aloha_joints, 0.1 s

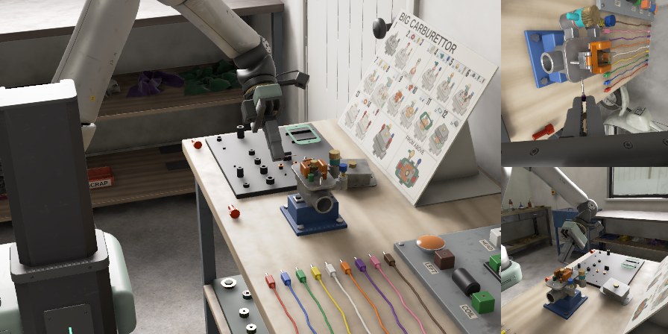R joints 68 25 8 110 -45 80 51, 94 -423 972, -75 0 -66, -66 0 75, 4. Torso joints 463. Camera -1285 -23 1649, 87 -22 -44, -26 -96 -3
[1.193, 0.434, 0.131, 1.912, -0.789, 1.394, 0.897, 0.04, 0.463]

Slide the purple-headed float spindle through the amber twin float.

[1.178, 0.446, 0.101, 1.938, -0.847, 1.422, 0.925, 0.05, 0.463]
